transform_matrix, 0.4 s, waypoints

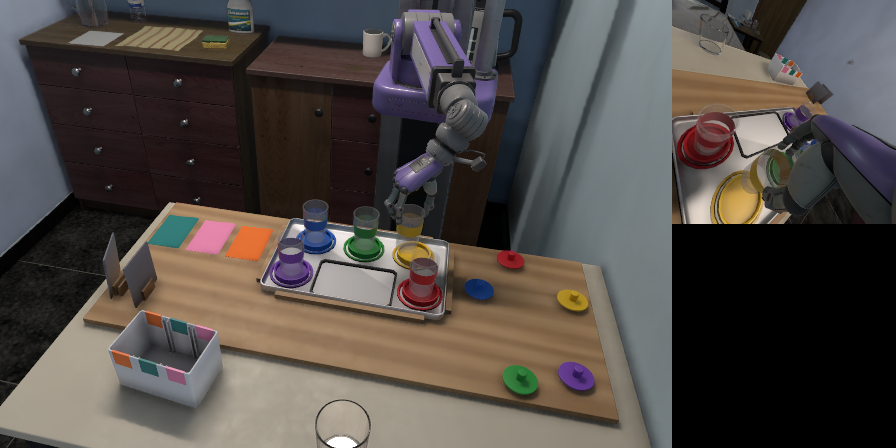R 614 83 989, 0 0 -100, 61 -79 1, 51, tips 15 12 123, 24 79 123, 6 78 123, -8 29 64, -17 31 56. Base. Camera 1564 181 1662, -77 -22 -60, -29 96 2
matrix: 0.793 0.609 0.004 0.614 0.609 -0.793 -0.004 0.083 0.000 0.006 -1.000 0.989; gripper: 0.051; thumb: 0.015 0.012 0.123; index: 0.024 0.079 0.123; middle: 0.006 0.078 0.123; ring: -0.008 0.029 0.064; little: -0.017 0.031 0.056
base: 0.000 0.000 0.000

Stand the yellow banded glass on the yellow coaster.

matrix: 0.798 0.603 -0.002 0.592 0.603 -0.798 0.002 0.100 0.000 -0.003 -1.000 0.958; gripper: 0.037; thumb: 0.015 0.027 0.120; index: 0.023 0.071 0.122; middle: 0.006 0.068 0.121; ring: -0.008 0.028 0.063; little: -0.017 0.031 0.058
